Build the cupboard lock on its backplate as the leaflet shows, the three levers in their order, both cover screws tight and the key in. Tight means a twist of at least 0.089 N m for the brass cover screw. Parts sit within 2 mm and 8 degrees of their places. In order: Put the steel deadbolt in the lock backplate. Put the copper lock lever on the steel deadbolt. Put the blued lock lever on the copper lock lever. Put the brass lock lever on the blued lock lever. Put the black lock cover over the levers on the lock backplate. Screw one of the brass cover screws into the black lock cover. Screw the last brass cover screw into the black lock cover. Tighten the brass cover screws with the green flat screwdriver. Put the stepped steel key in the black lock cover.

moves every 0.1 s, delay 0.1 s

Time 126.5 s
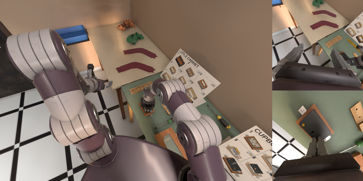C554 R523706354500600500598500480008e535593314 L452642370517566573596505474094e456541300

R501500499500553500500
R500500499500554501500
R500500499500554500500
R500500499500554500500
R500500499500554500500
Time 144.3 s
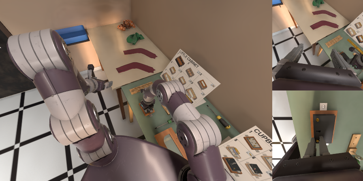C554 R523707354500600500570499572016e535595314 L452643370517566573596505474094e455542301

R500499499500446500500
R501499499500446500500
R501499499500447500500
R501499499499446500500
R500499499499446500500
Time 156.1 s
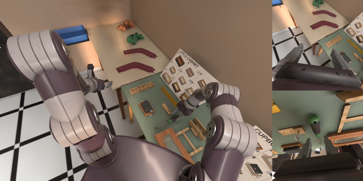C554 R572702338456588480542500409044e583597312 L452642370517566573596505474094e455541300

R501517500
R501515499
R501513499
R500512499
R500511499
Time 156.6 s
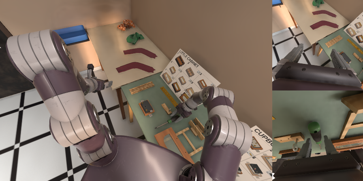C554 R572711338456587480541500409044e583605313 L452642370517566573596505474094e455541300

R500508499
R500504499
hold
R500500499
R500500499500500500460
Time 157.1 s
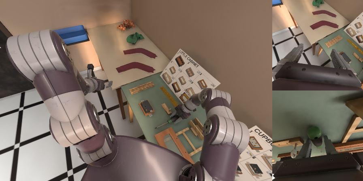C554 R572714338456587480541500409044e583607313 L452642370517566573596505474094e455541300

R500500499500500500460
R500499499500500500460
hold
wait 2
R500494499
R500488499
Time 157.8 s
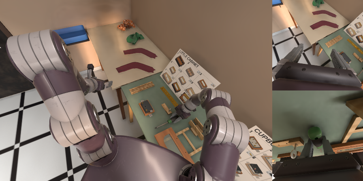C554 R572714338456587480541500409033e583606313 L452642370517566573596505474094e455541300

R500478499
R498469500501499501500
R489462504503495502500
R477460509505490503500
R466463513507485503500
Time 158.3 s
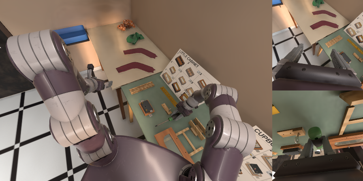C554 R568700339456588481546504411033e579592311 L452642370516566573596505474094e455541300

R460470516510482503500
R460474519517482500500
R463476520524484496500
R470480517525488493500e472476475 Le500500501
R478484513522492492500e477491466 Le500500502
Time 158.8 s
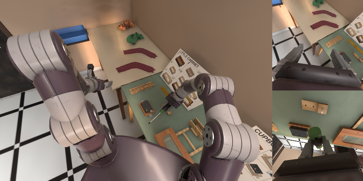C554 R549685349463593496570525433033e564578305 L452642370516566573596505474094e455541300

R483486511520494493500e481499464 Le500500502
R482485513520493492500e482500465 Le500500502
R476482517526490487500e478497464 Le500500502
R472479519530489484500e476493467 Le500500502
R477481514523492487500e482490481
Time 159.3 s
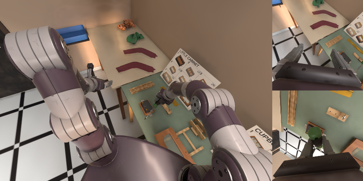C554 R537676357480592532585533458033e552576286 L452641370516566573596505474094e455540301

R485486508515495491500 Le500501499
R487490507511496494500
R489492506510496494500
R490491506510497493500
R491490504511497493500e497521477 Le500500501
